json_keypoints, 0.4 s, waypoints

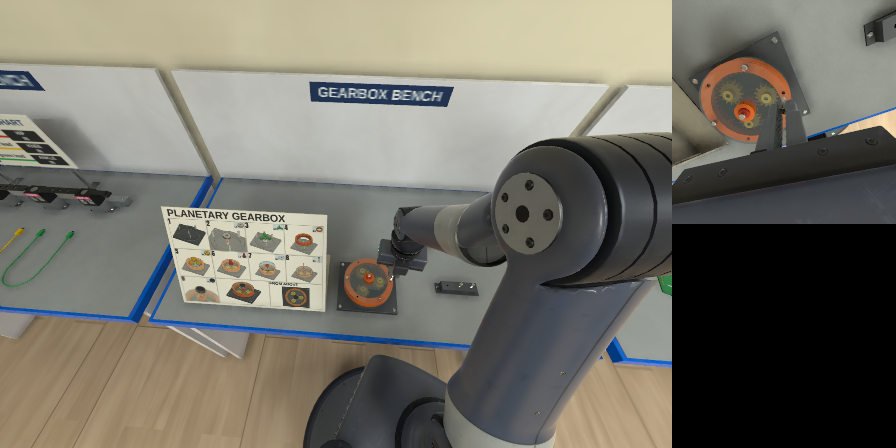R 359 210 118, 1 1 -100, 31 -95 0, 8. Base. Camera 5 191 751, 53 30 -80, 49 -87 0
{"arm": {"points": [357.4, 208.6, 238.1, 354.4, 222.7, 118.2, 362.9, 196.4, 118.1]}, "base": [0.0, 0.0, 0.000]}

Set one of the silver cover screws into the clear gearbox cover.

{"arm": {"points": [359.4, 208.9, 233.7, 357.7, 219.6, 113.8, 363.6, 200.3, 113.7]}, "base": [-0.4, 0.5, 0.000]}
